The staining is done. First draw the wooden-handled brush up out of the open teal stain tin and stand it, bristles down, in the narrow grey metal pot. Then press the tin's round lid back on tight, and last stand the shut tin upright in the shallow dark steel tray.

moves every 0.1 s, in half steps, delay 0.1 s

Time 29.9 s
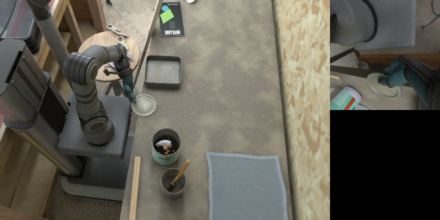C564 R476754382545500411500600500002t513531605i518546606m504546605e440676368

Rt501510496i500494497m500497498
Rt502520490i499488493m500494496
Rt504527486i499485491m500492495
Rt503525488
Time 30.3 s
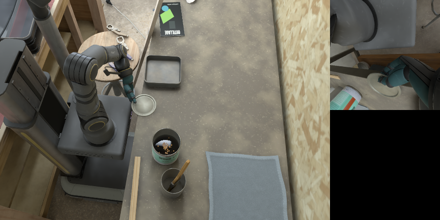C564 R476754382545500411500600500000t513533604i518544605m503545605e440676368

Ri499484492m501492496
Ri501483492
hold
hold
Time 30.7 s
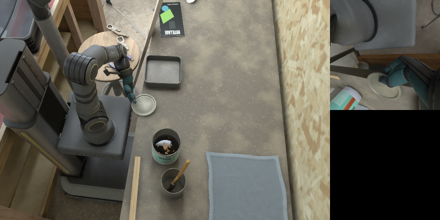C564 R476754382545500411500600500000t513534604i518545605m503545605e440676368

R502480496
R504458493
R508424484500504500500
R516398474500508500500
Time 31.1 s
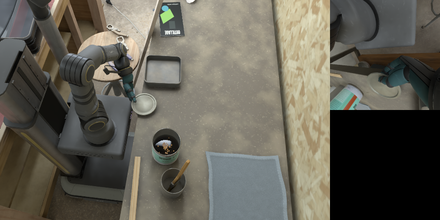C564 R476750382545500411500600500000t513534604i518545605m503545605e438676367

R524376463500512500500
R530364452500516500500
R540370433498520499500
R553388413498524499500
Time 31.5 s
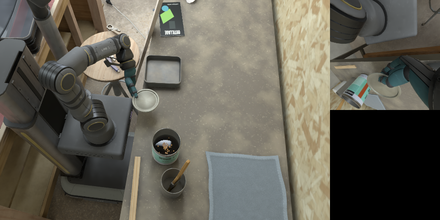C564 R479733377540501409500600501000t513534604i518545605m503545605e423677360

R568424389498524499500
R578460374498526499500
R579488372498524499500
R574500378498522499500
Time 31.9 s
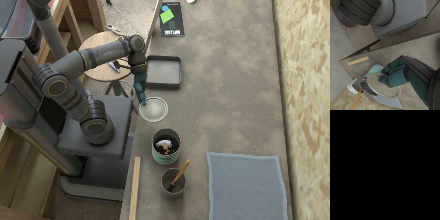C564 R488719361528501404500600501000t513534604i518545605m503545605e418678358

R559506402498516499500
R546504427498512499500
R528504456
hold
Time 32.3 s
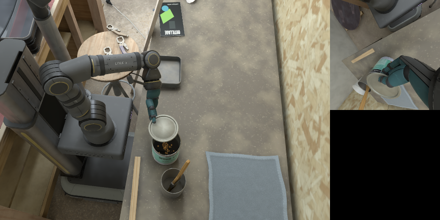C564 R498719343516500401500600500000t513534604i518545605m503545605e422677360

hold
hold
hold
hold
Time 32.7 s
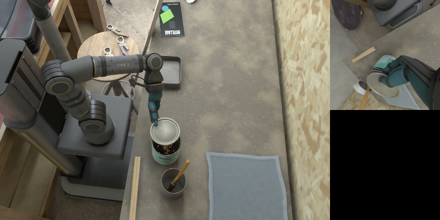C564 R499719341516500401500600500000t513534604i518545605m503545605e423677360

hold
R502502501
hold
hold
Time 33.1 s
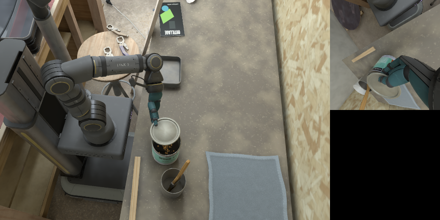C564 R499719341516500401500600500000t513534604i518545605m503545605e423677360

hold
hold
R501508498
R501518498
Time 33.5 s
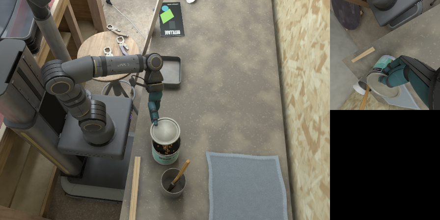C564 R499719342516500401500600500000t513534604i518545605m503545605e423677360

R503524499
R503526499
hold
R500510500
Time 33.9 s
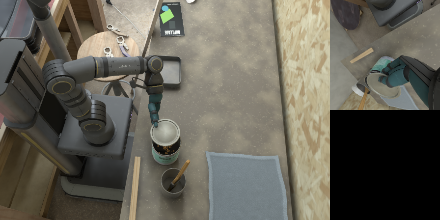C564 R499723342516500401500600500000t513534604i518545605m503545605e424677360

hold
hold
R501500498
hold
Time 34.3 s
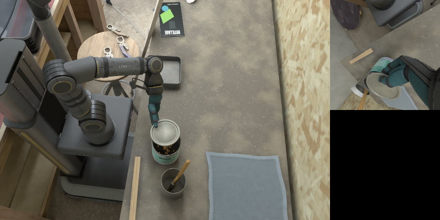C564 R499724342516500401500600500000t513534604i518545605m503545605e425677360

Rt501512495i499491496m500496498
Rt500499500i500499500m500499500
Ri500501500m500501500
Rt500499500i500502500m500502500
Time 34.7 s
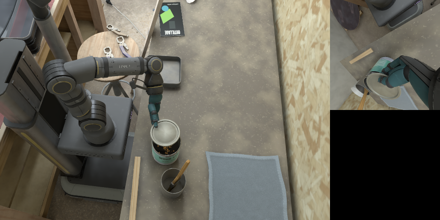C564 R499724342516500401500600500001t513532604i518545605m503545605e424677360

Rt500499500i500502500m500503500
Rt500498500i500503500m500503500
Rt500491500i500508500m500509500
Rt500487500i500512500m500511500
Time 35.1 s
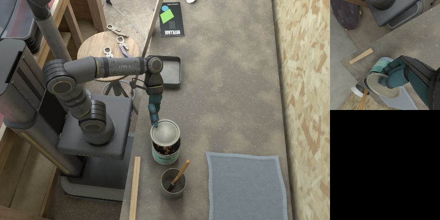C564 R499724342516500401500600500005t512530604i518548605m503548605e424677360

Rt500490500
Rt500495500
hold
Rm500501500
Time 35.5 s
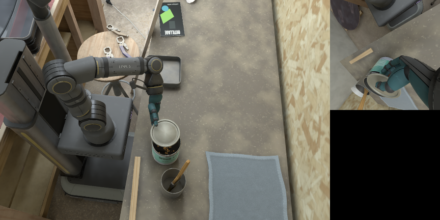C564 R499724342516500401500600500027t512519604i518559605m503559605e424677360

R503500506
R508500518
R514500533
R516500542
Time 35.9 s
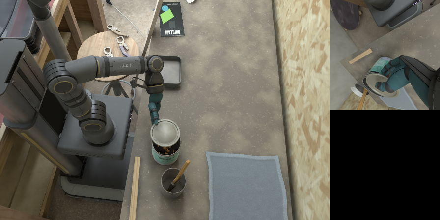C564 R499724343516500401500600500028t512519604i518560605m503559605e425677361

R518498546
R518498548
R516488538
R512474524
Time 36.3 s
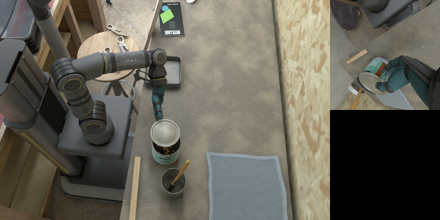C564 R502723350516500401500600500028t512519604i518560605m503559605e431676362

R509466505
R507470488
R506480476
R505490469
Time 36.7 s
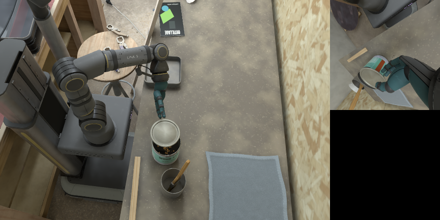C564 R504719352516500401500600500028t512519604i518560605m503559605e433676362

R505496469
R505500469
R504500475
R504500484
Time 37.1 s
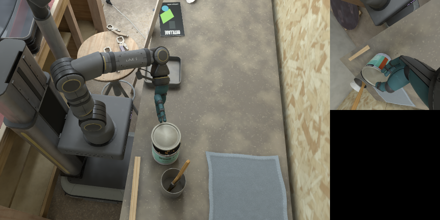C564 R504718348516500401500600500028t512519604i518560605m503559605e431676362

hold
R502500496
hold
hold
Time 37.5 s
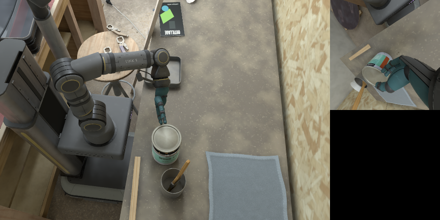C564 R505718346516500401500600500028t512519604i518560605m503559605e430676361

hold
R502500492
R501500485
R501500480
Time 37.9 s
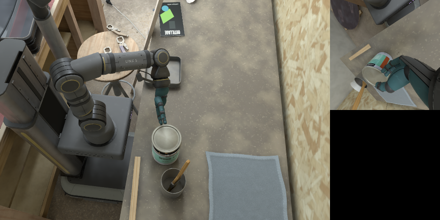C564 R505718346516500401500600500028t512519604i518560605m503559605e430676361

R501500480
R501500485
R502496492
R499480502
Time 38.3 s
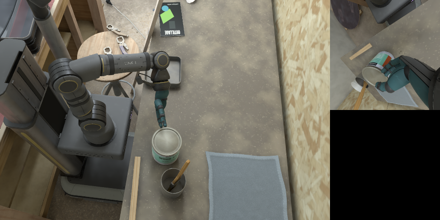C564 R505718343516500401500600500028t512519604i518560605m503559605e429676361

R499462511503502499500
R502454510514512491500
R506456501526524482500
R511466488537534472500
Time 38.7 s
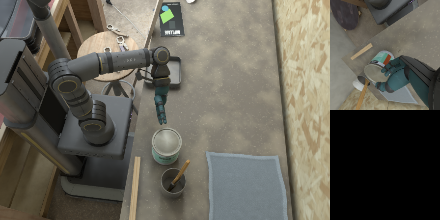C564 R504714344515502401501600502028t512519604i518560605m503559605e429676361

R512476477543540466500
R512484473547544464500
R513488471547544464500
R513488471547544464500
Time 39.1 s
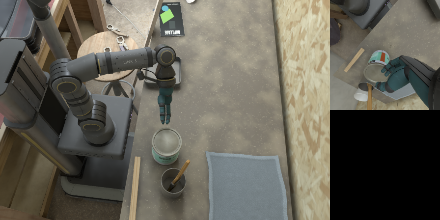C564 R505710341496523403521595521028t512519604i518560605m503559605e429676361

R514488469547544464500
R512486468549546463500
R511488467549544463500
R509488466549544463500
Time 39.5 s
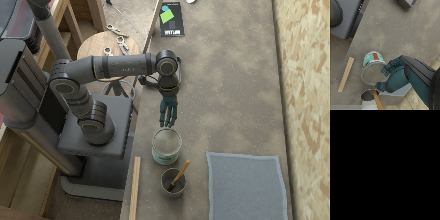C564 R507709337479554418551577537028t512519604i518560605m503559605e430676360

R509490466547544464500
R508496468547544464500
R506504472547544464500
R504510475548544462500
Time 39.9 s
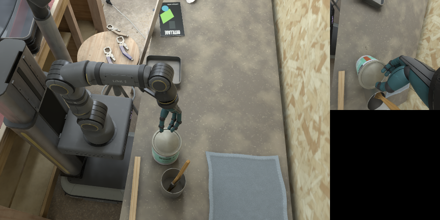C564 R508708332475578442575553539028t512519604i518560605m503559605e428676360

R502516476549544463500
R502518476549544463500
R502520476548544465500
R501520478546542465500
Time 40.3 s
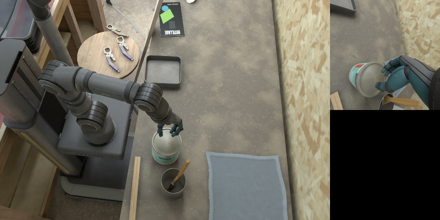C564 R508711329483594471592526529028t512519604i518560605m503559605e423677360

R500518479542540468500
R500514484534532475500
R499510488524524481500
R501506494515514490500
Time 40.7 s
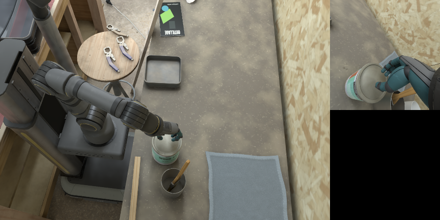C564 R509714327496600496599504511028t512519604i518560605m503559605e418678361

hold
hold
hold
R501514498
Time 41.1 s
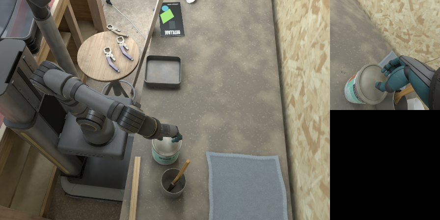C564 R509715327500600500600500507028t512519604i518560605m503559605e416679361

R501526498
R501534498
R501532498
R501528498
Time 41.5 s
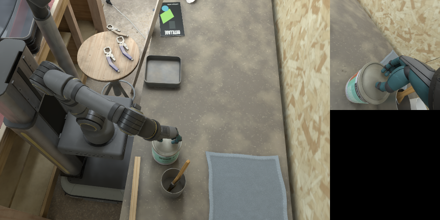C564 R509719327500600500600500507028t512519604i518560605m503559605e416679361

R501526498
R501528498
R503534499m501500500
Rt501500500
